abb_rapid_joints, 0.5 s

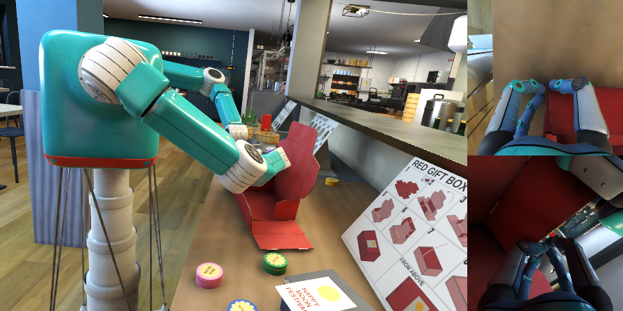R joints 54 15 -57 63 104 -33 -63, 526 103 852, 16 89 -42, 2 43 90, 0, tips 0 -1 118, 9 0 122, 0 8 121, -10 0 121. L joints 85 30 -107 95 83 -56 -53, 410 98 774, 2 1 -100, 74 67 2, 14, tips 0 18 119, 9 0 117, 0 -10 116, -15 0 118. Torso joints 446. Base. Camera 87 -877 1180, 30 92 -26, 95 -29 10
T_ROB_R: MoveAbsJ [53.7,14.7,-57.0,63.2,103.6,-33.5,-62.8], vmax, fine, tool0;
T_ROB_R: g_MoveTo 0.0;
T_ROB_R: Set_thumb [0.0,-1.3,117.8];
T_ROB_R: Set_index [9.3,0.0,121.9];
T_ROB_R: Set_middle [0.0,8.5,121.4];
T_ROB_R: Set_ring [-9.6,0.0,121.4];
T_ROB_L: MoveAbsJ [85.4,29.9,-107.0,94.9,83.2,-55.7,-53.5], vmax, fine, tool0;
T_ROB_L: g_MoveTo 14.2;
T_ROB_L: Set_thumb [0.0,17.7,118.9];
T_ROB_L: Set_index [9.4,0.0,116.5];
T_ROB_L: Set_middle [0.0,-9.9,116.4];
T_ROB_L: Set_ring [-14.8,0.0,117.5];
Set_torso [445.6];
Set_base [0.0,0.0,0.0];

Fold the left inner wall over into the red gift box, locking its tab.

T_ROB_R: MoveAbsJ [52.2,13.1,-56.0,60.0,104.6,-34.4,-67.0], vmax, fine, tool0;
T_ROB_R: g_MoveTo 13.2;
T_ROB_R: Set_thumb [0.0,-17.4,125.3];
T_ROB_R: Set_index [10.9,0.0,123.2];
T_ROB_R: Set_middle [0.0,10.5,123.0];
T_ROB_R: Set_ring [-11.2,0.0,122.7];
T_ROB_L: MoveAbsJ [85.2,29.7,-107.0,94.6,83.5,-55.8,-53.8], vmax, fine, tool0;
T_ROB_L: g_MoveTo 0.0;
T_ROB_L: Set_thumb [0.0,11.0,118.5];
T_ROB_L: Set_index [3.8,0.0,115.6];
T_ROB_L: Set_middle [0.0,-4.3,115.6];
T_ROB_L: Set_ring [-4.6,-1.0,114.3];
Set_base [-0.1,0.0,0.0];
